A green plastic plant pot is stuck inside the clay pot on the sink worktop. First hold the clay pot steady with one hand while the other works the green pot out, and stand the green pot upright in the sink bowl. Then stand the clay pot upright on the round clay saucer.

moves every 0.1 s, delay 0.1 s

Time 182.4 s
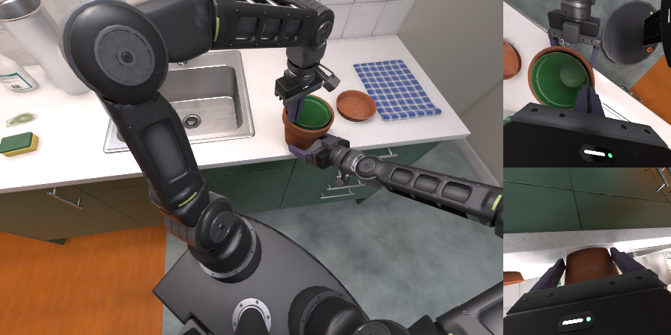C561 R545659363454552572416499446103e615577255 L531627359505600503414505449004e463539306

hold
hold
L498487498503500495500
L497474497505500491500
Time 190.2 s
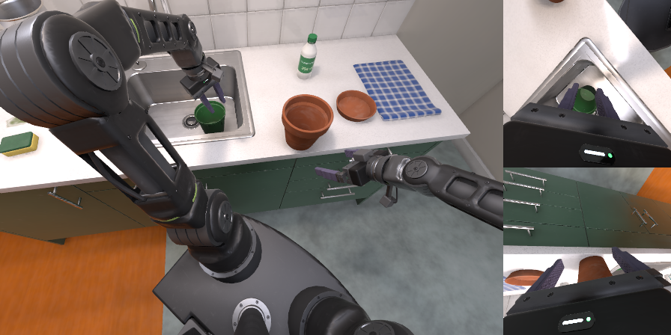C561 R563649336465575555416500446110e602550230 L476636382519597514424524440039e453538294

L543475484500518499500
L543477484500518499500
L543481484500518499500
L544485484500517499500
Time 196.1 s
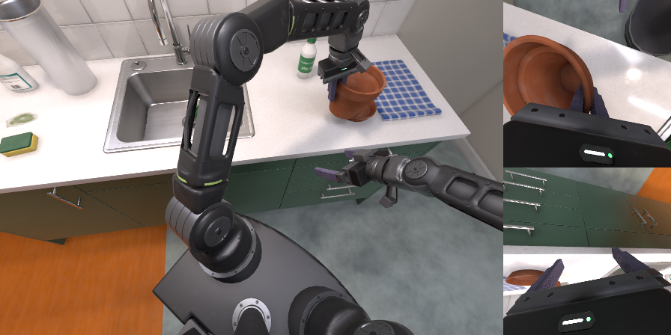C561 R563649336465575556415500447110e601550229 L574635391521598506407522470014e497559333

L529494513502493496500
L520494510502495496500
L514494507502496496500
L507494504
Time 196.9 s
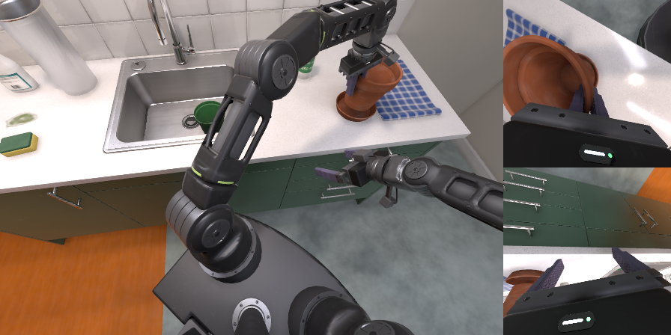C561 R563649335465575555416500447110e601550229 L586635397521597510412523460014e507566335

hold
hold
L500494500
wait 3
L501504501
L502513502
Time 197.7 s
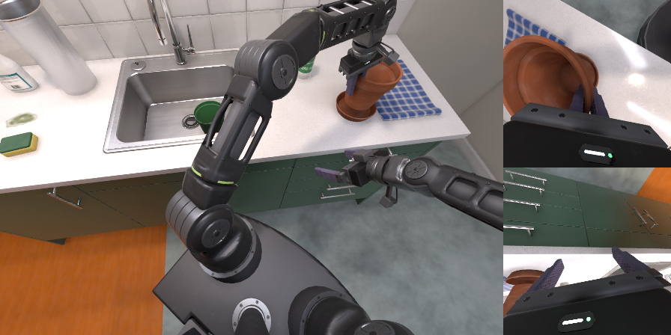C561 R563649335465575555416500447110e601550229 L586636397522597510412524460014e507567335

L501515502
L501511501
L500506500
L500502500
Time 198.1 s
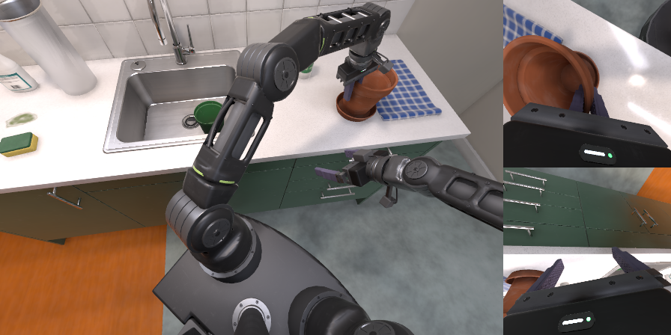C561 R563649335465575555416500447110e601550229 L587644398521597510412523460014e507569336

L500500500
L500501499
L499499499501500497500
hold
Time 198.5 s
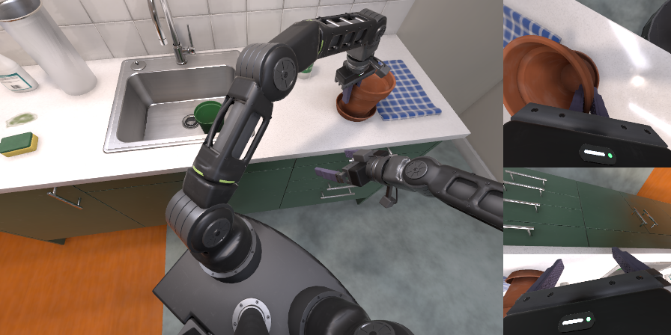C561 R563649336465575556416500447110e601550229 L587646398523597510412525460014e507569337

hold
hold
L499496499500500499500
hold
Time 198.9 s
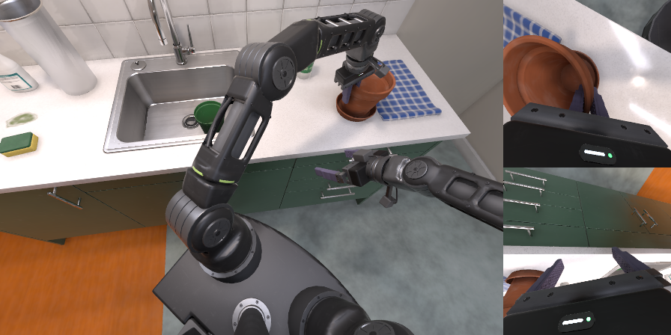C561 R563649336465575555416500447110e601550229 L587646398523597510412525460014e507569337

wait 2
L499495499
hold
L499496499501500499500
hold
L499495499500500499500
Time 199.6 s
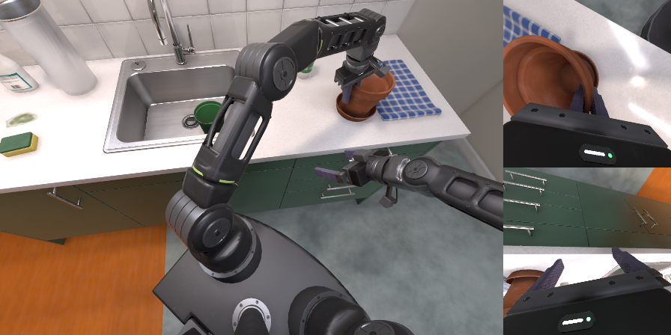C561 R563649336465575555416500447110e601550229 L587646398522597510412524460014e507569337

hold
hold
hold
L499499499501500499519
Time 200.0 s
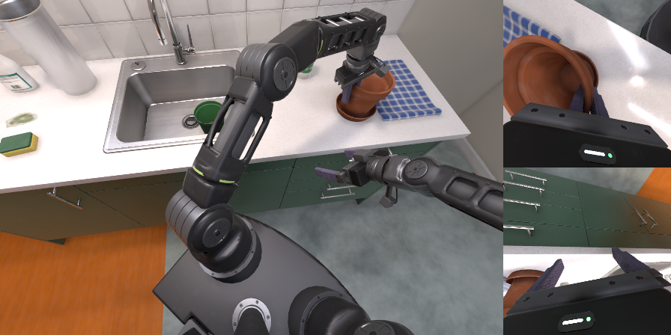C561 R563649335465575555416500447110e601550229 L586645398522597509412524460014e507569337

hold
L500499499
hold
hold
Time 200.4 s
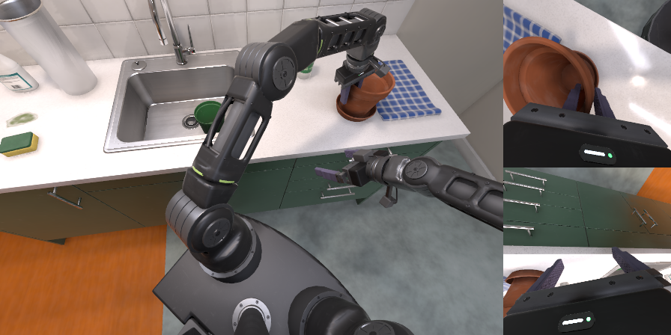C561 R563649336465575556416500447110e601550230 L587645398523597510412525460033e507569337

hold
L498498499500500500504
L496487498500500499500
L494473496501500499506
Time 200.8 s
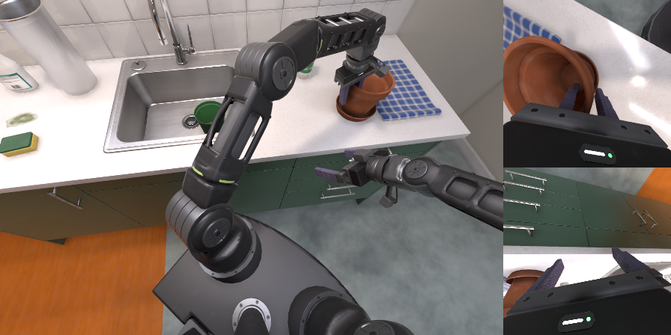C561 R563649336465575555416500447110e601550229 L586643398523597510412525460037e506567336

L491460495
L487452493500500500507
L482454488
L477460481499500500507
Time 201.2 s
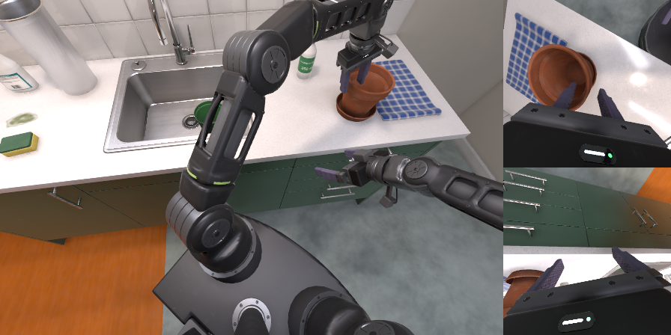C561 R563649336465575555416500446110e601550229 L581624395524596511412526460050e500559332

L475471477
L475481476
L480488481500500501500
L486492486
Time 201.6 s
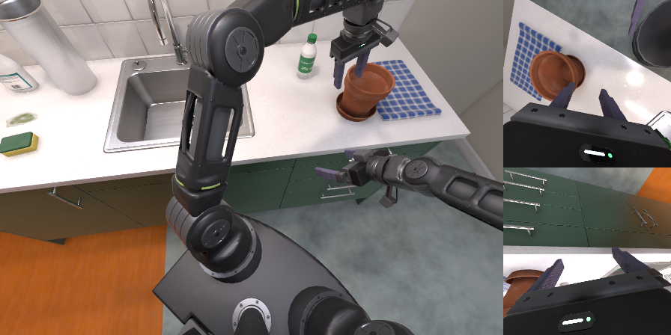C561 R563649336465575556416500446110e601550230 L571615386524596511412526460057e489549325

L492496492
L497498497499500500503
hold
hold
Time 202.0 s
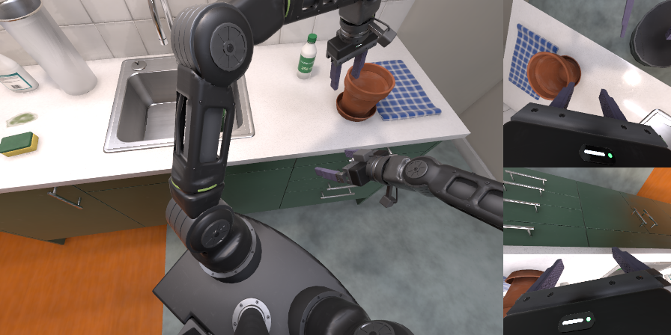C561 R563649336465575555416500446110e601550230 L569614384524597511412526460059e487547323

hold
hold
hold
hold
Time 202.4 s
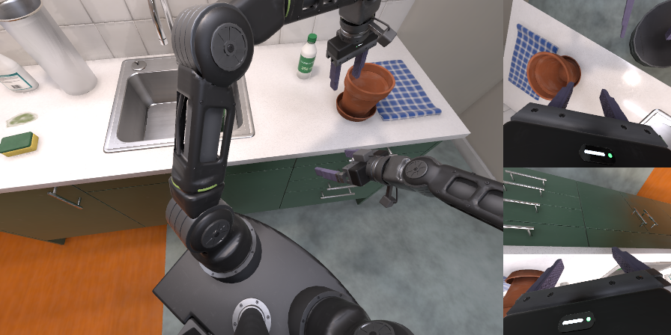C561 R563649336465575556416500447110e601550230 L569614384524597510412526460060e487547324

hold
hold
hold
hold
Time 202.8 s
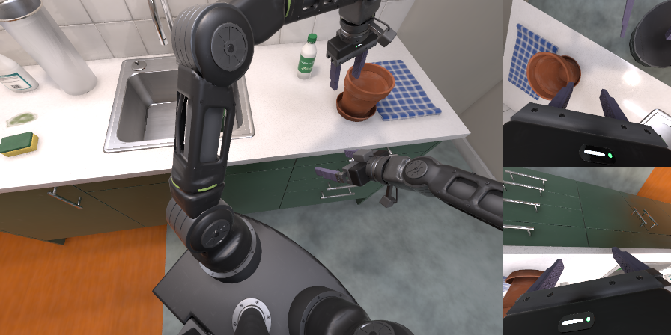C561 R563649336465575556416500447110e601550230 L569614384524597510412526460060e487547324

done
